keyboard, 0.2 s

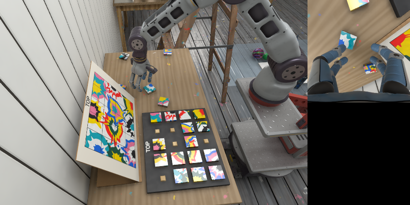R -66 672 665, -1 100 0, -56 -1 -83, 60, tips 19 -38 146, 18 38 147, -18 38 147, -18 -38 146. Camera 746, -1 78 63, 100 1 0

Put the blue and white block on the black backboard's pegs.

> a49 f2 w12 q7
